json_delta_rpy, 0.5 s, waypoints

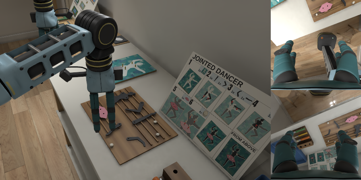R 562 -92 300, 0 0 -100, 0 100 0, 112, tips 19 -66 131, 19 66 131, -19 66 131, -19 -66 131. L 396 262 317, 0 0 -100, 0 -100 0, 112, tips 19 66 131, 19 -66 131, -19 -66 131, -19 66 131. Base. Camera 564 -543 711, 14 77 -62, 99 -17 2

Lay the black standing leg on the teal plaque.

{"right": {"position": {"x": 0.0, "y": 0.7, "z": -0.6}}, "left": {"position": {"x": 0.2, "y": 0.5, "z": -0.3}}, "base": {"forward": -0.4, "left": 86.5, "turn_left": -15.0}}
